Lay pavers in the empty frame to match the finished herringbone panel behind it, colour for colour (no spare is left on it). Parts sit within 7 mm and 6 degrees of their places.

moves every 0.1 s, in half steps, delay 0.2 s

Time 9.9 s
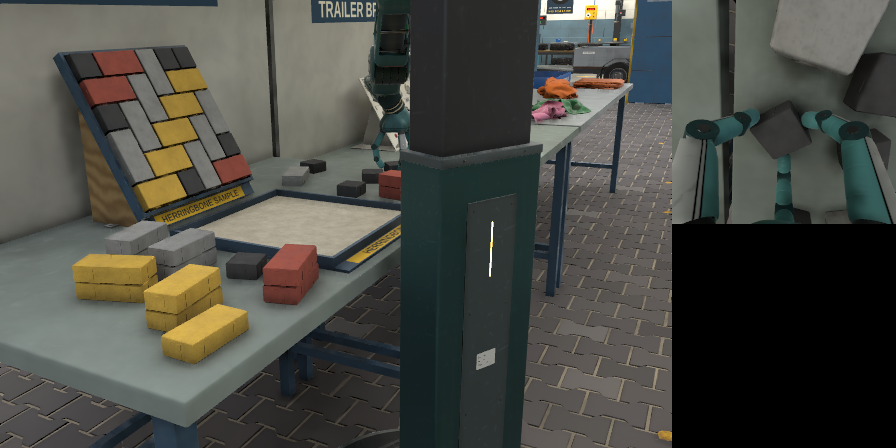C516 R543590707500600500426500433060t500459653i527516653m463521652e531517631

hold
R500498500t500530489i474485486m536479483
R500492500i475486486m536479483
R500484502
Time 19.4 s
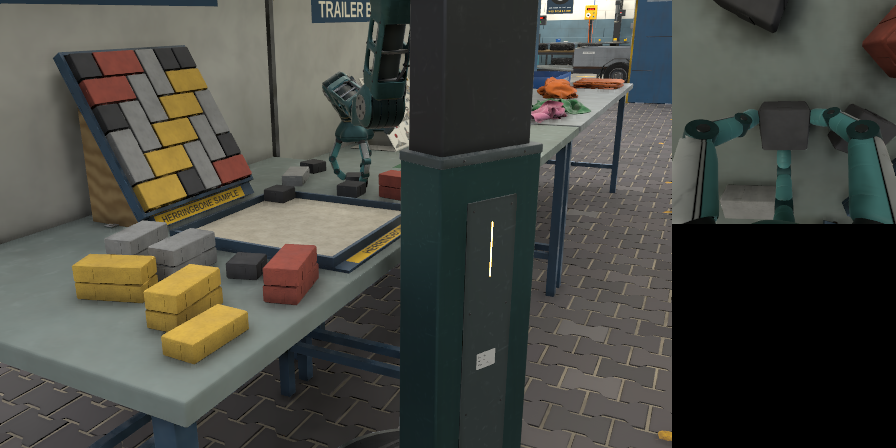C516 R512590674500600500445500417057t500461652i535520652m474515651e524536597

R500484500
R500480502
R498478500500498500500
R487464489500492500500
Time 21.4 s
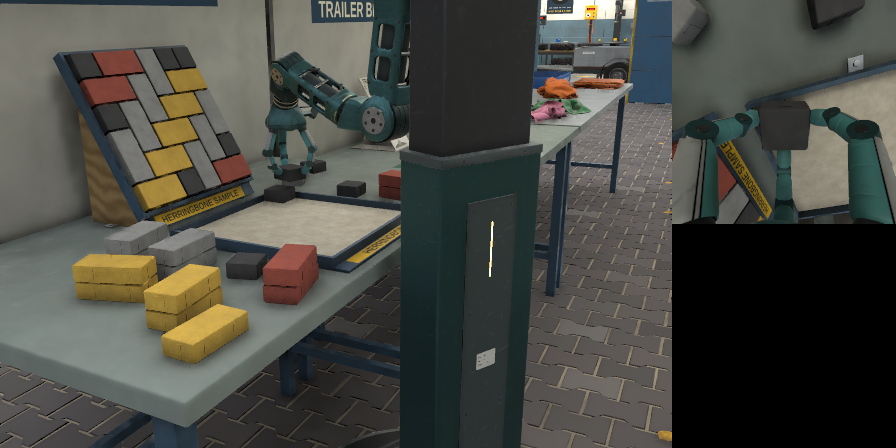C516 R468575629500600501532501405056t500461652i535520652m474515650e525540577

R463518462500478500500i464481483m525487488
R481514481
hold
R502498500498500502500
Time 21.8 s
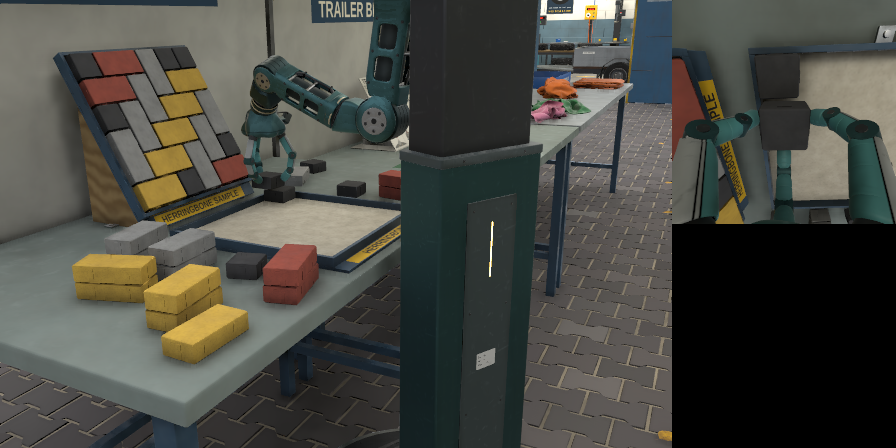C516 R458578619501600501550500414056t500461652i535520652m474515650e524540576

R502498500i464481483m525487488
Ri464481482m525487488
R500502500i464481482m525487488
R500516500i464481483m525487488
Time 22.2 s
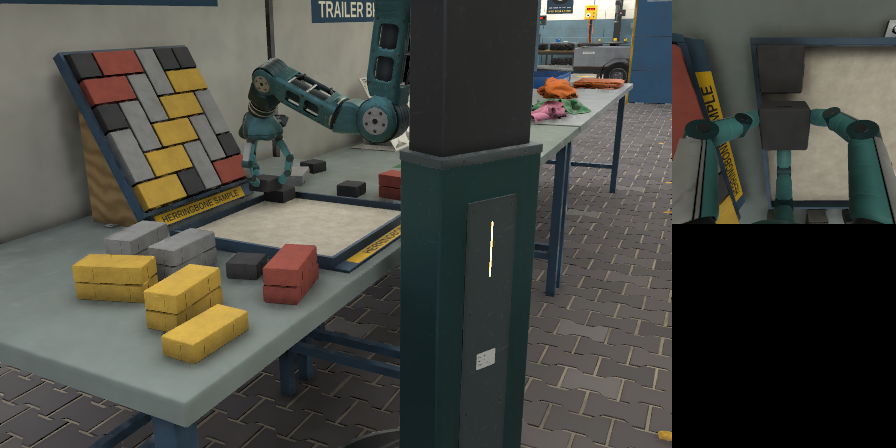C516 R458578619500600500551500414056t500461652i535520652m474515650e524540576

R500532500500502500500i464481483m525487488
R500536502i464481483m525487488
R500532502i464481483m525487489
R498522506i464481483m525487489
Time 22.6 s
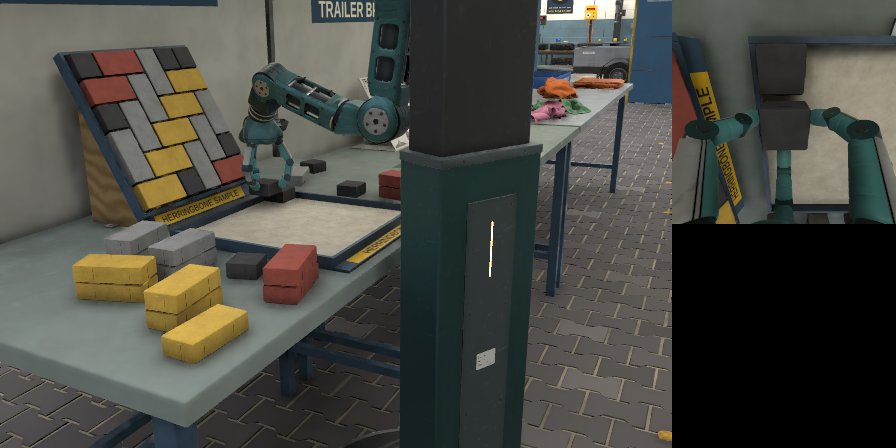C516 R458583619500600500550500413056t500461652i535520652m474515650e525540576

R499514508i464481483m525487488
R496506506i464481483m525487488
R500502502i464481483m525487488
Ri464481483m525487488
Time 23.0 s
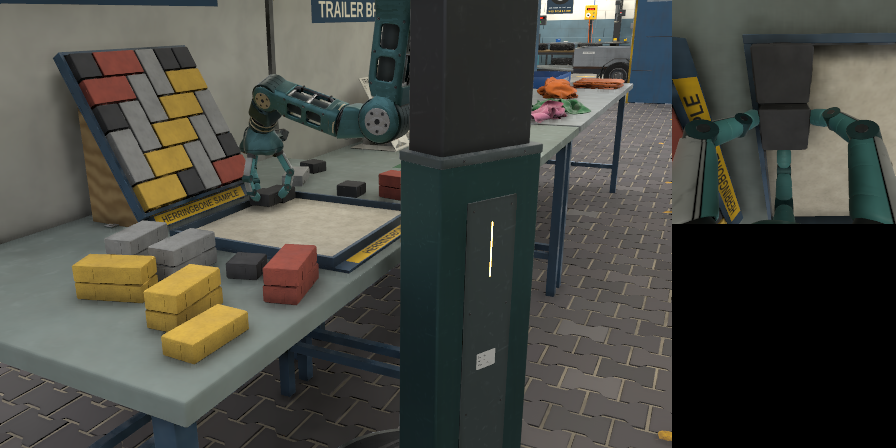C516 R457587620500600500550500413056t500461652i535520652m474515651e525540576

Ri464481483m525487488
R500500502t500522493i472485489m519490492
R500502502t500508498i490495498m507496498
Rt500499500i501500500m499500500
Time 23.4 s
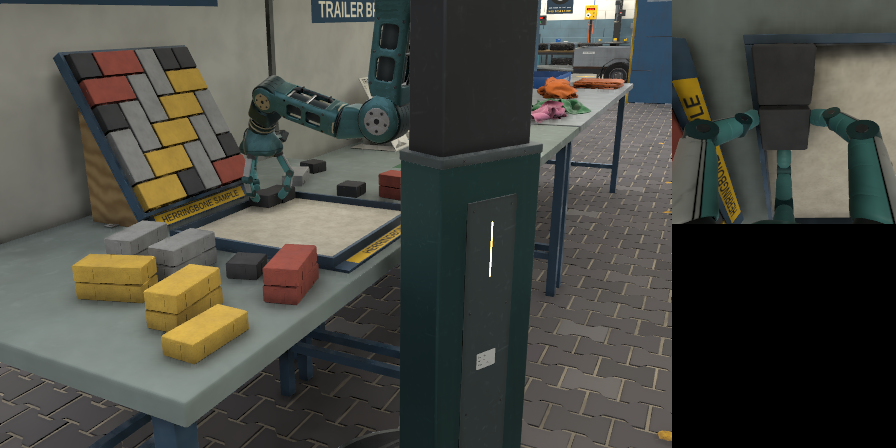C516 R457588620500600500550500413056t500461652i535520652m474515651e525540576

Rt500499500
Rt500498500i501501500m499501500
R500498502t500498500i501501500m499501500
R502492500t500494500i504502500m494504500
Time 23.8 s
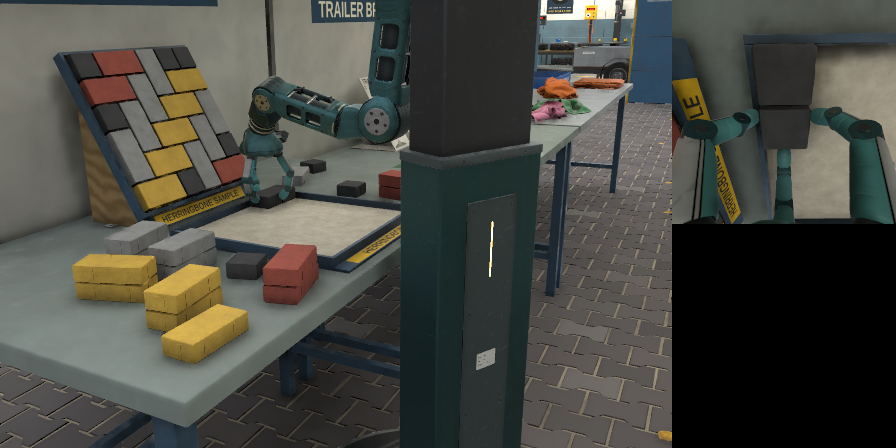C516 R457588620500600500550500413061t500459652i537522652m472516652e525540576

R500480500t500489500i510506500m483510500
R500470496t500485500i514508500m479512500
R491464479500494500500t500489500i510506500m484509500
R483464453500486500500t500495500i504502500
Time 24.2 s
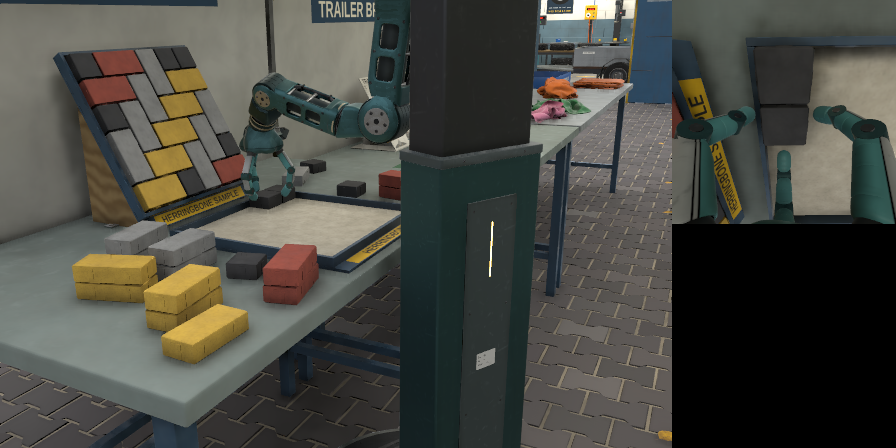C516 R457584620500600500550500413085t500448652i546526653m459524652e524540576

R473474426500476500500
R466484406498470500500
R461492398498466500500
R461494396500466500500
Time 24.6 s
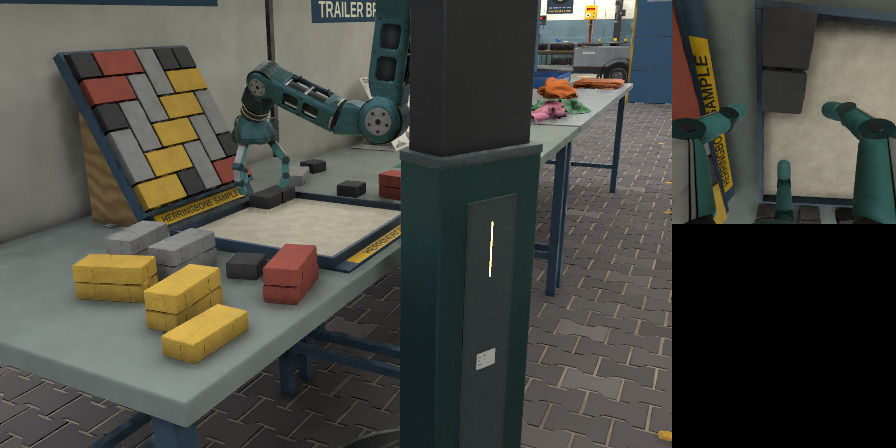C516 R452579607500600500562500422098t500443652i550529653m451528652e524540575

R461496396500466500500
R461494396498468500500
R459494396498468500500
R459492396498466500500
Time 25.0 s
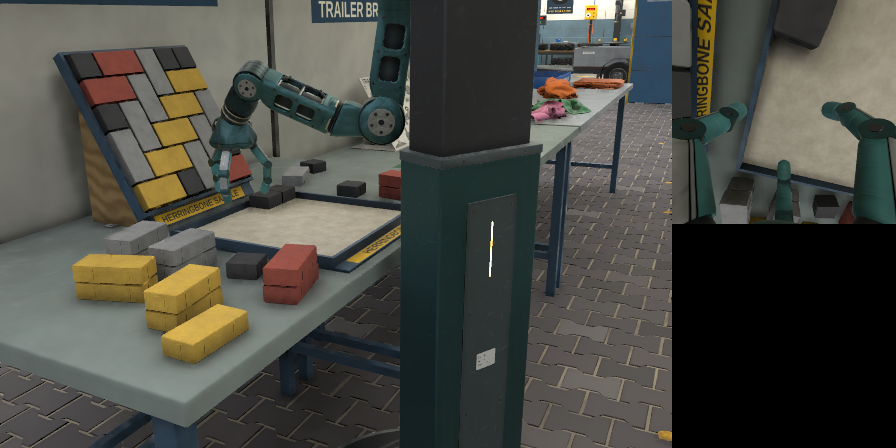C516 R444577586500600500579500438098t500443652i550529653m451528652e521540573

R461490396498466500500
R461486398498468500500
R461486398500468500500
R461488398500468500500
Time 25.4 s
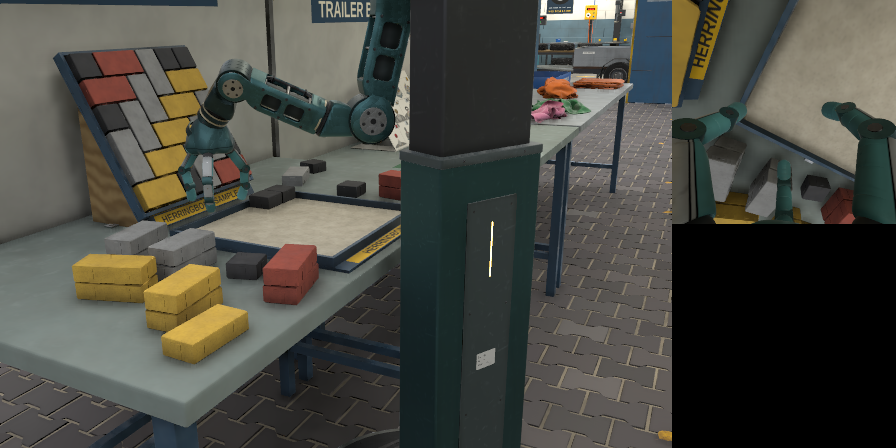C516 R436575564500600500591500459098t500443652i550529653m451528652e514538569

R461492396498466500500
R461496396498466500500
R461498396498466500500
R461500396498468502500
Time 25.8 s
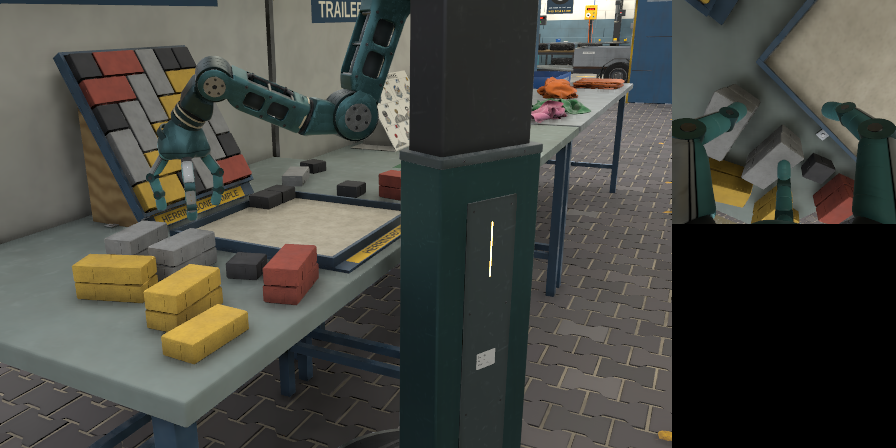C516 R428574543500600501598500481098t500443652i550529653m451528652e505535562

R461500396498468502500
R461500396500466500500
R461498396498466500500
R461498398498468500500
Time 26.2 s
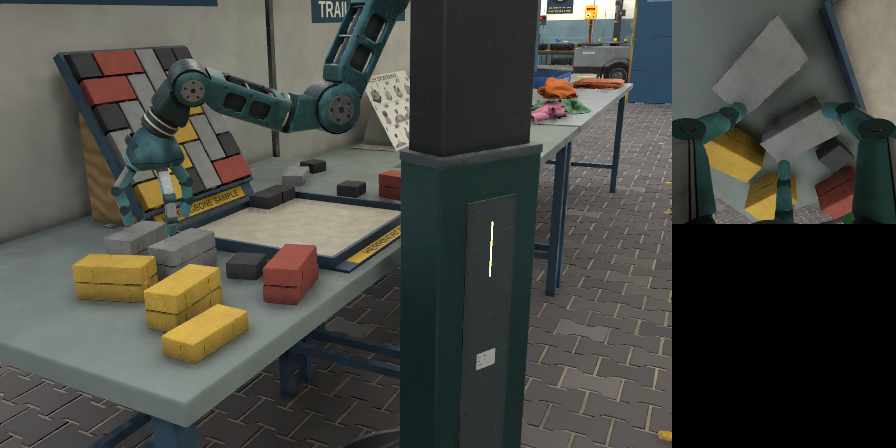C516 R420574521500600501600500505098t500443652i550529653m451528652e495529552

R461500398498468500500
R462502402498468502500
R469512422498474502500
R481522447498482500500
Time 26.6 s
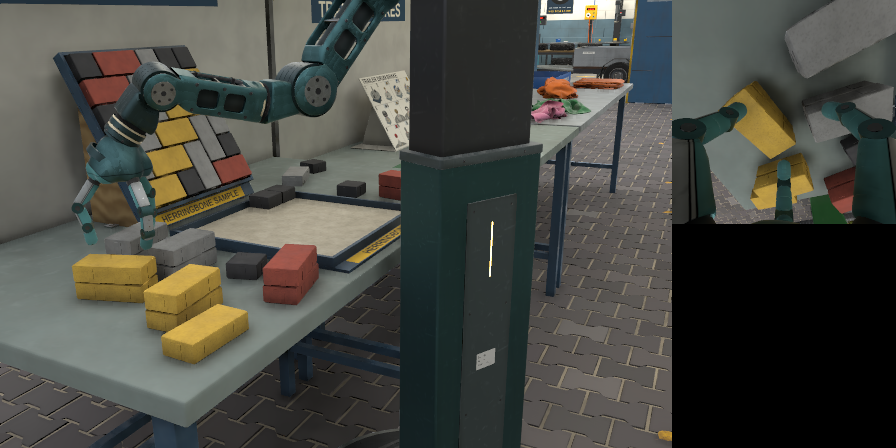C516 R412574501500600500596499528098t500443652i550529653m451528652e484519541

R490518475
hold
R500500502500500502500
hold
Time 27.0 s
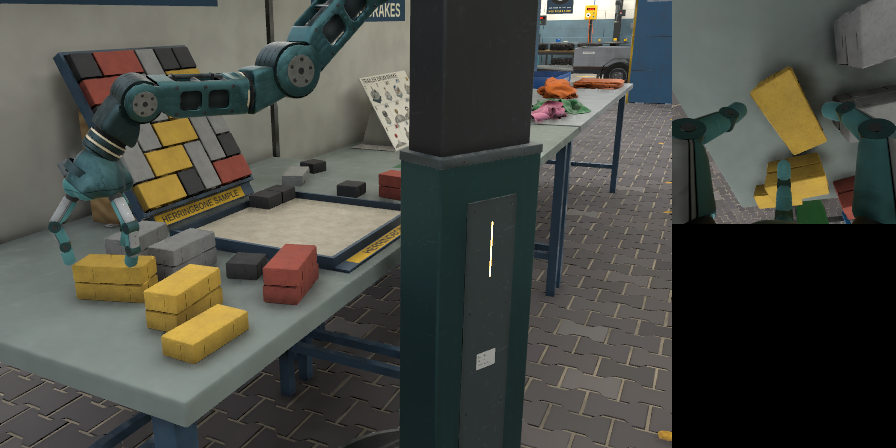C516 R409577493501600500593499536098t500443652i550529653m451528652e480512537

hold
R500522500t500504500i498499499m503498500
R500540502t500509500i493496499m508495500
R500534502t500512500i490494500m511494500
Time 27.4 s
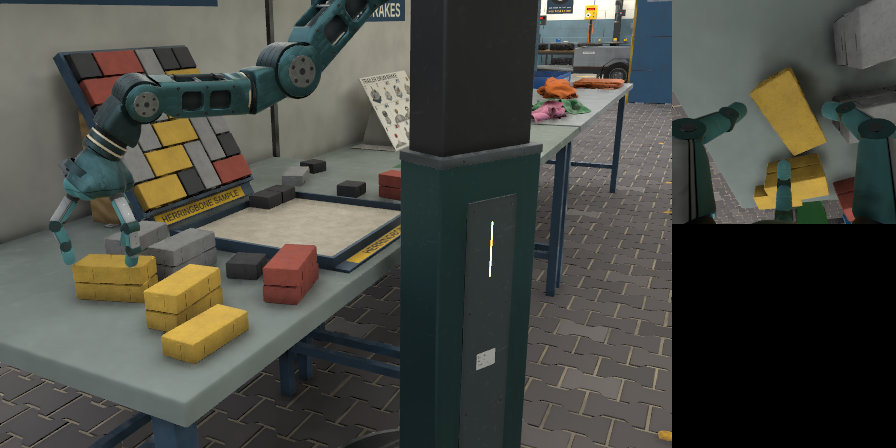C516 R410578493500600500593500536097t500444652i550529653m451528652e480513537

Rt500512500i489494500m511494500
R500500500t500511500i489494500m510494500
Rt500504500i494496500m505497500
Rt500513497i479488495m518490496
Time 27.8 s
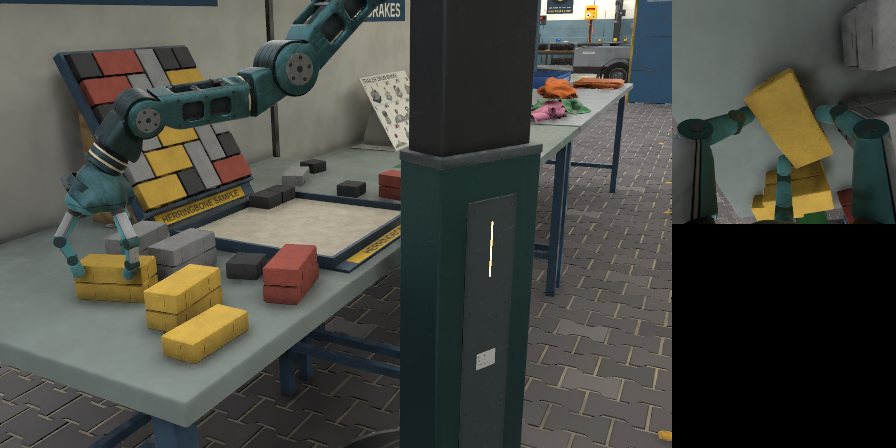C516 R410583493500600500593500536077t500455653i543525652m460523652e480512536

Rt500523493i466480488m530483489
Rt500526491i462478485m533481486
Rt500523492i463479486
Rt500518494m527485488
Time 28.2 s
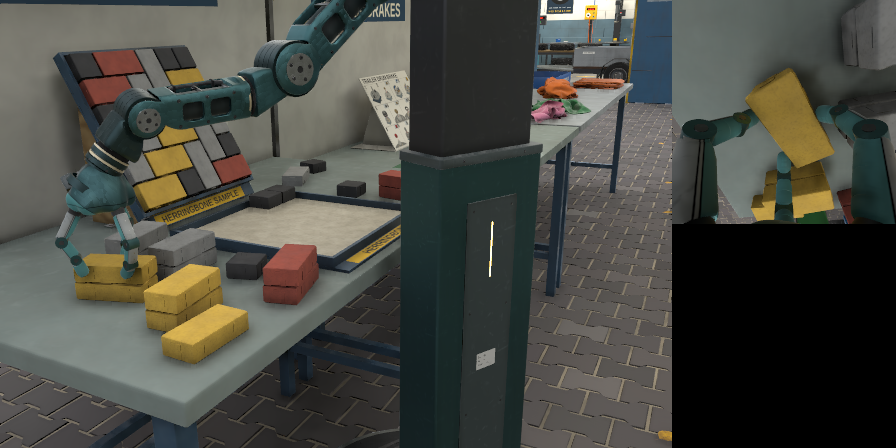C516 R410583493500600500593500536067t500463651i544525652m467519651e480512536

Rt500517494
R500492500m524486490
R500482500
R498466500
R500454502498502500500
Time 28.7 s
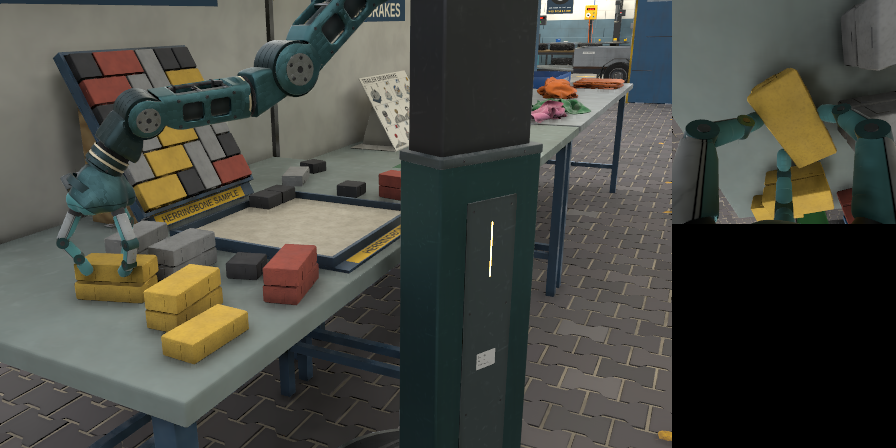C516 R410582494500600501593500536064t500466650i545526652m471517650e480512537

R509446517500508500500
R520448537500516500500
R534462560500526500500
R543480579500534500500
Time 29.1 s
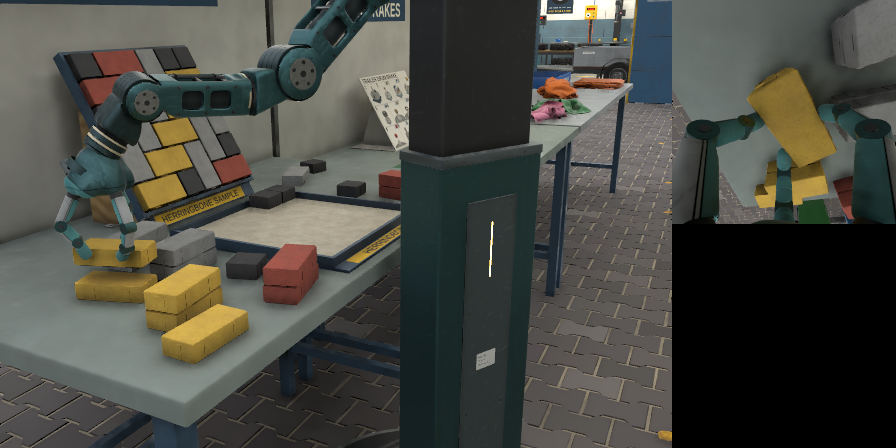C516 R411574496500600500595500532063t500466650i545526652m471517650e483517539

R548492587502538500500
R548496589502540500500
R548498587502540500500
R548498587500538500500
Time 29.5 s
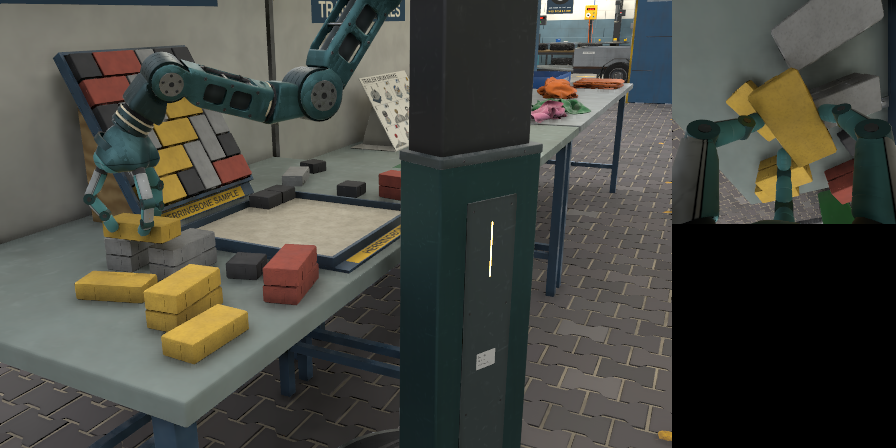C516 R419570511500600500600500509063t500466650i545526652m471517650e493527548

R548498587500538498500
R548498589502540498500
R546498589502540500500
R546498587502540500500
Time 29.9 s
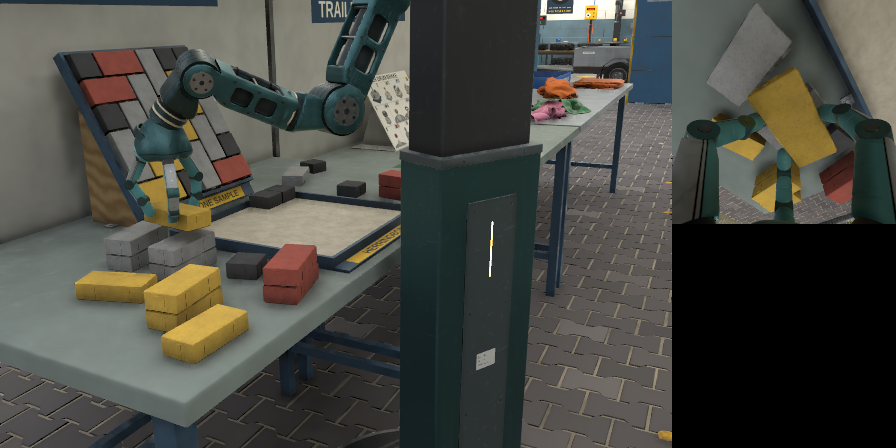C516 R429570529500600499598500482063t500466650i545526652m471517650e503534557

R548502587502538498500
R548504587502538498500
R548508587502538498500
R548510587502540500500
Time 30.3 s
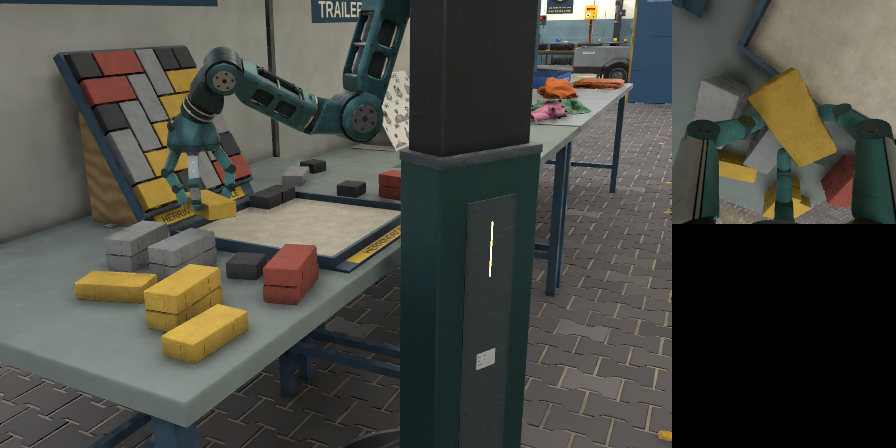C516 R439571547500600499589500455063t500467650i545526652m471517650e512538564

R548510587502540500500
R548508587502538500500
R548504587500538498500
R548502587500538498500
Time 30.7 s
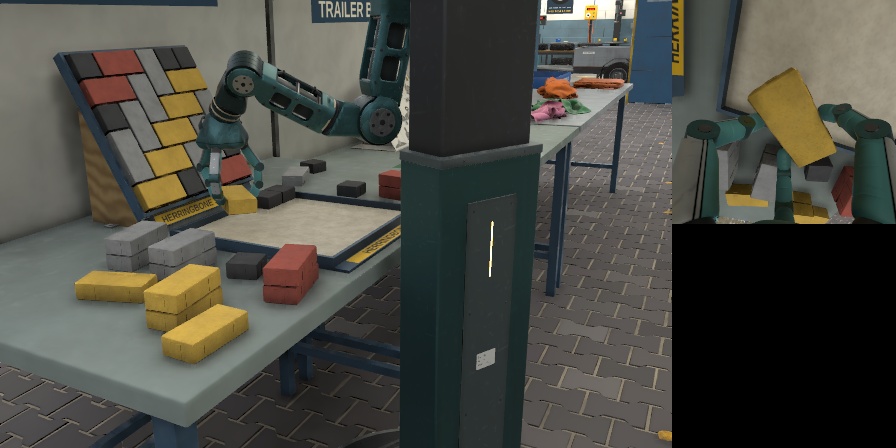C516 R448573565499600500573500432063t500467650i545526652m471517650e522540570

R548500587502538498500
R546500587502538500500
R546498585502538500500
R548498585502540498500
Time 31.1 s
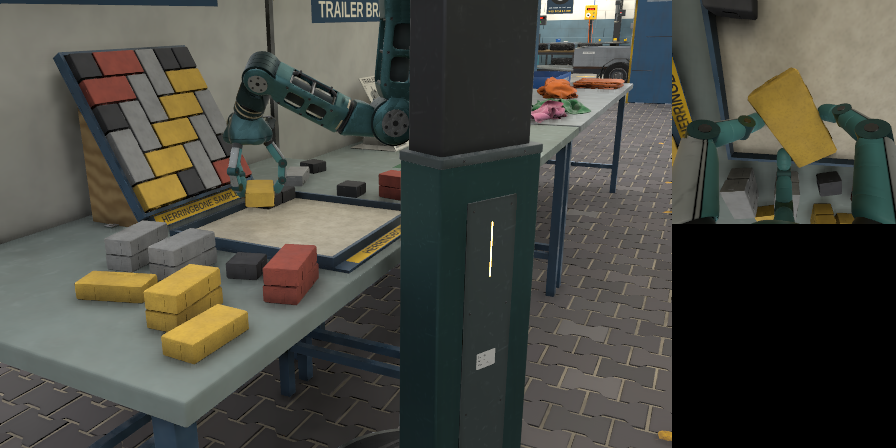C516 R458574583500600499552500415063t500467650i545526652m471517650e530540572

R548500587502540498500
R548500587502538498500
R546502587502538500500
R546506583502536500500
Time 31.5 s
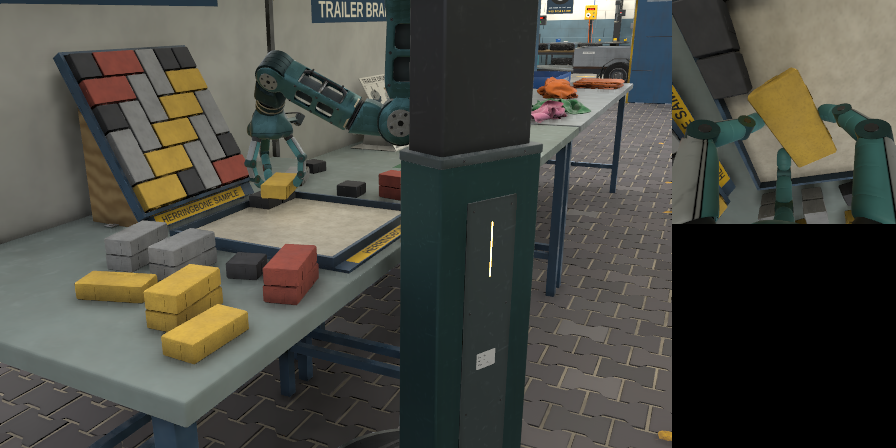C516 R468574601500600500527500404063t500467650i545526652m471517650e533540572

R537516568500530498500
R525522546500520498500
R512516523502510500500
hold
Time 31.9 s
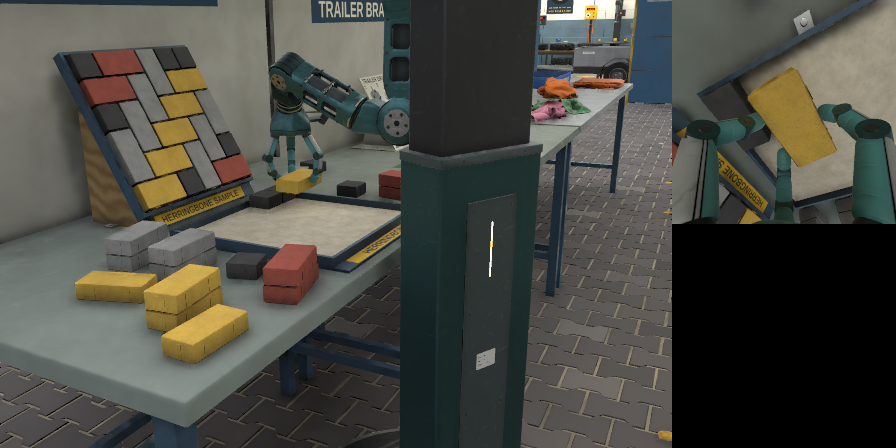C516 R476577616500600499503499400063t500467650i545526652m471517650e533540572

hold
R500498498500500498500
hold
hold
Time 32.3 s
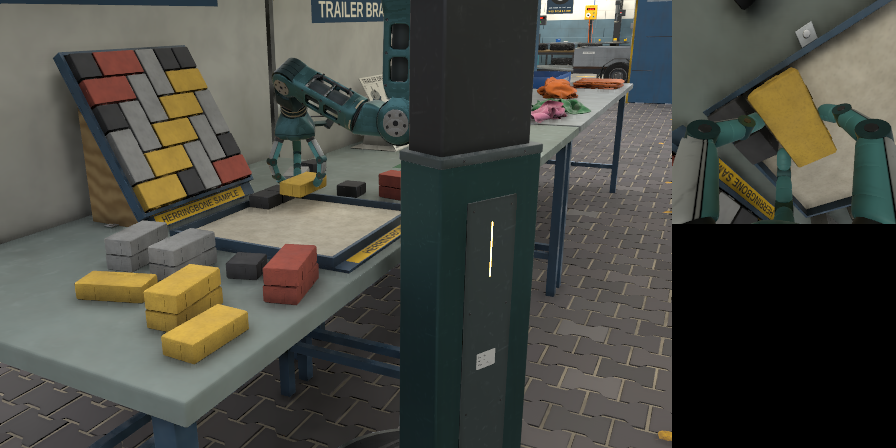C516 R477578618499600500501500400063t500467650i545526652m471517650e533540572

R498516500498500496500
R496532498496500494500
R496538498
R498530500
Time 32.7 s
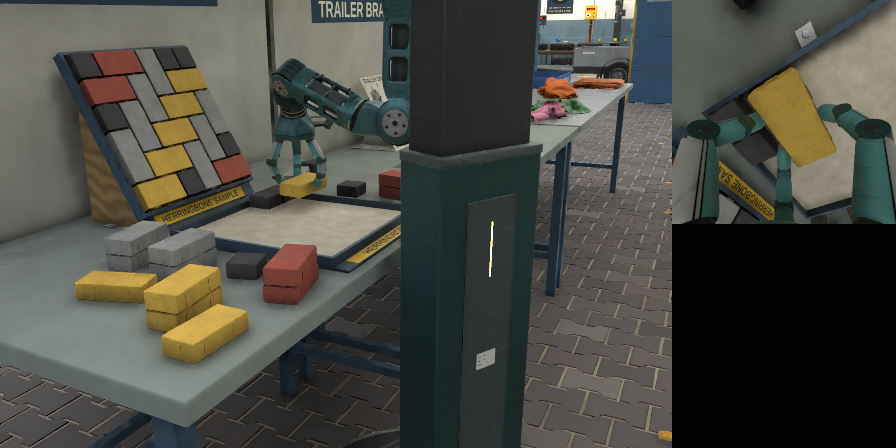C516 R477581618502600499500499400063t500467650i545526652m471517650e533540572

R502522502
R504512504
R502504504
hold
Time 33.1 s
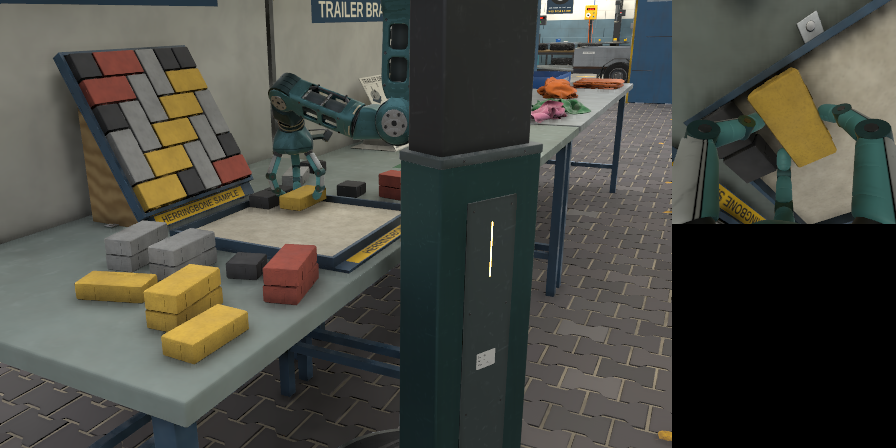C516 R477587618502600498501498400063t500467650i545526652m471517650e533540572

R500498500
hold
R500500498t500511497i469482492m518490493
R500502500t500504499i489494499m506496498
Rt500499500i501500500m499500500
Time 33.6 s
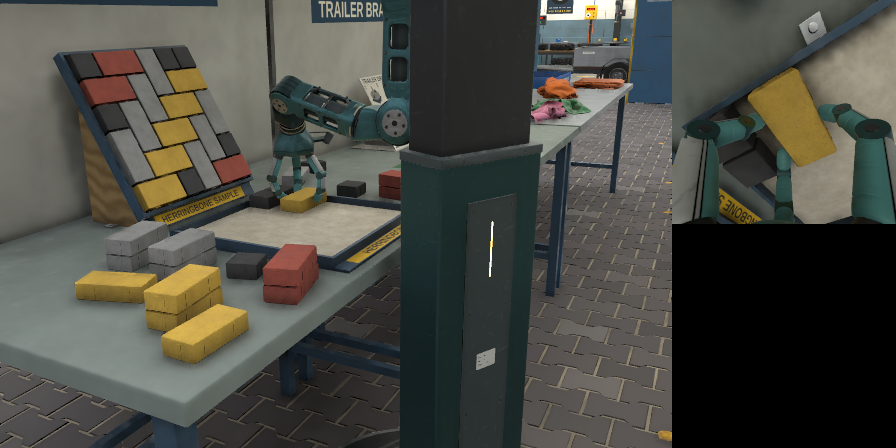C516 R477588619502600498500498400063t500467650i545526652m471517650e533540572

R502500500500500500500t500499500m499501500
R502498498502500504500t500498500i501500500m498501500
R504492498509500515500t500497500i501500500m498501500
R504484498514500525500t500491500i504502500m493504500
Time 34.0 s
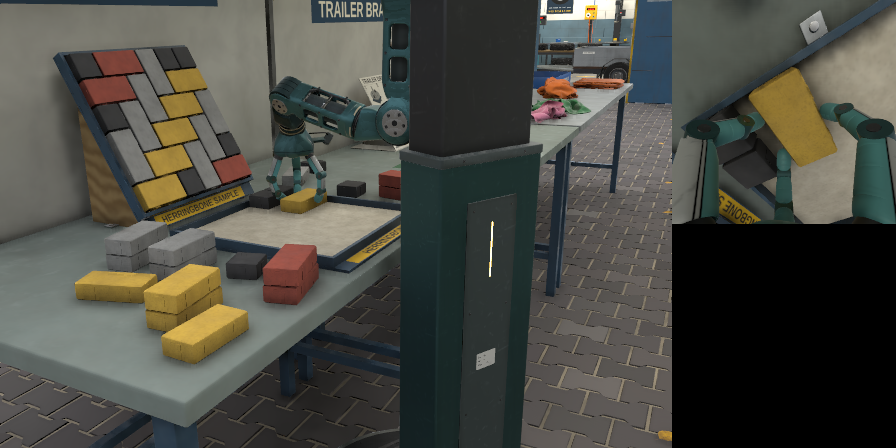C516 R477588619502600498500498400067t500465650i548528653m470518651e534540571

R504482498518500531500t500482502i509505500m483510501
R500482500516500529500t500482502i510506500m482510501
R492490505511500517500i506503500m487507501
R483496511t500494501i501500500
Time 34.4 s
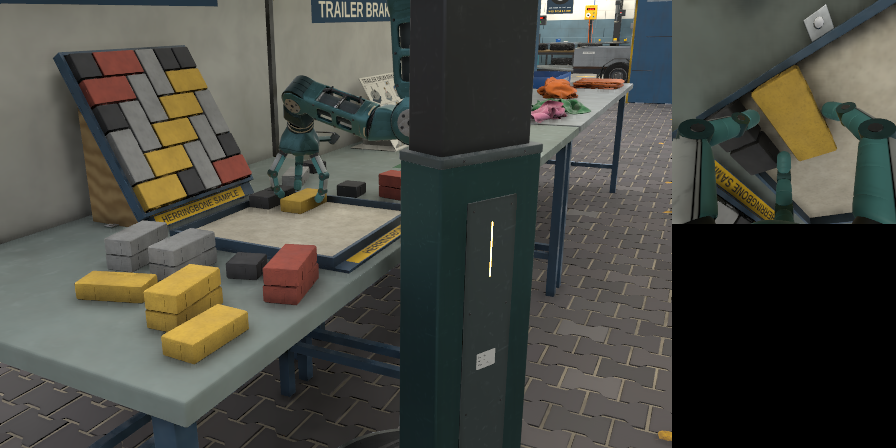C516 R477585619485599508500508400088t500452651i554531653m459523652e545539566

R479500513i497498500
R479500513i496498500
R481500511i494496500
R485500509500500502500i493496500
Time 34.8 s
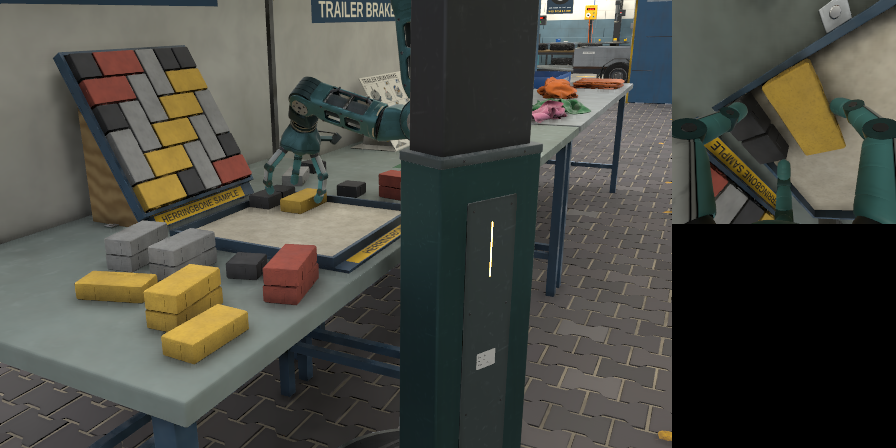C516 R474584621480597511499511401105t500443653i559534652m451528652e543539567

R488500507i493496500
Ri494496500
Ri494496501
hold
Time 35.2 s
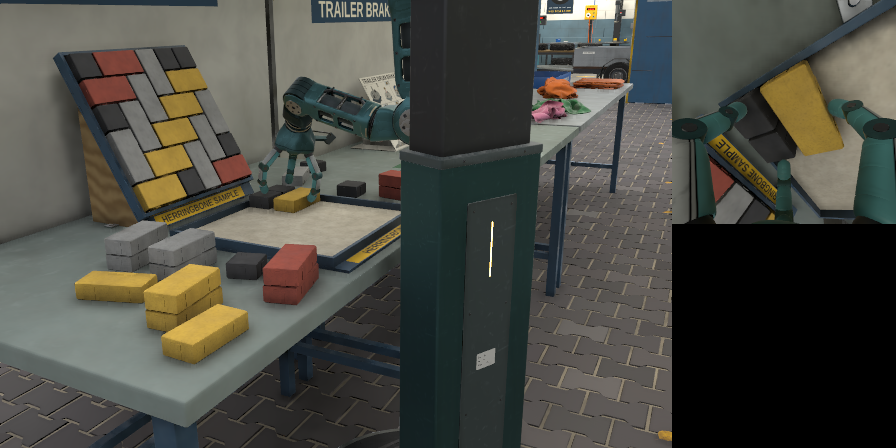C516 R471585622479597511499511401102t500443653i556532652m451529652e540540568

Ri495497501
hold
R498500500t500498499i499499500m498501500
R494500502t500498500i500500501
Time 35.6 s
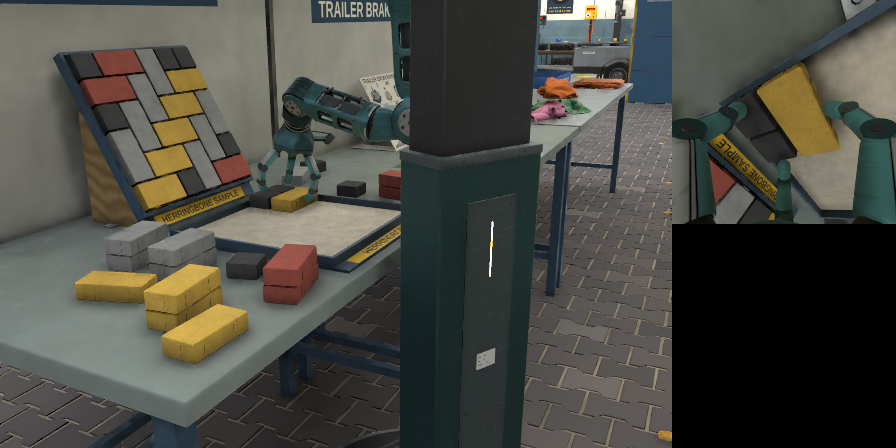C516 R471585622479597511499511401100t500443653i552530653m451529652e540540568

R492500505i501500500
Ri501500500
R498498502
R506494496
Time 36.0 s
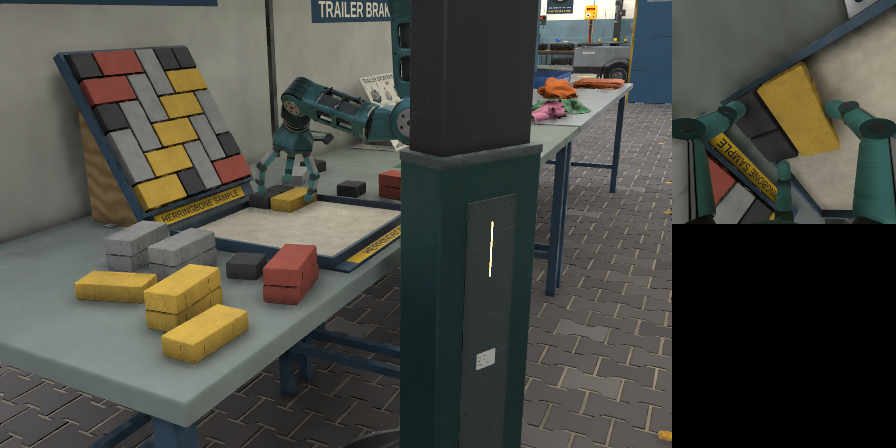C516 R470585623479597511499511401104t500441653i554531653m449529652e539540569

R514488493i500500499
R512482493i501500500
R510474499i500500499
R521466513498504498500i499499500
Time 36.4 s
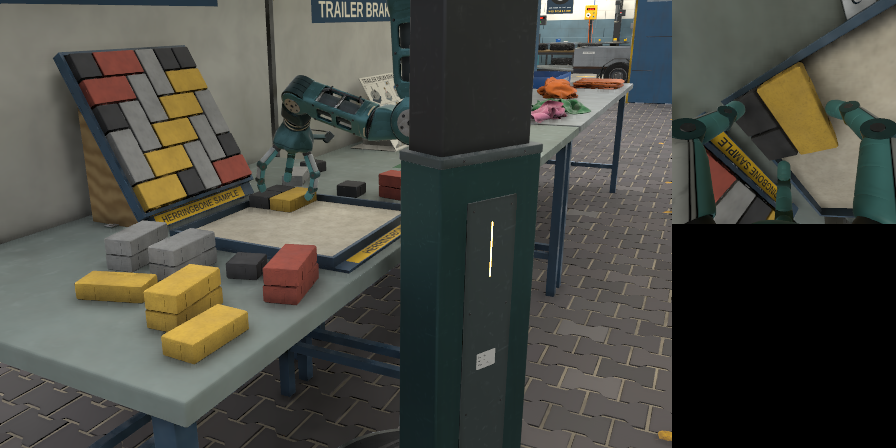C516 R471583622479597511499512401104t500440653i554531652m449529652e541540568

R542466527496508496500i497498500
R567476546496512496500
R588486556494514496500
R598492562494516496500
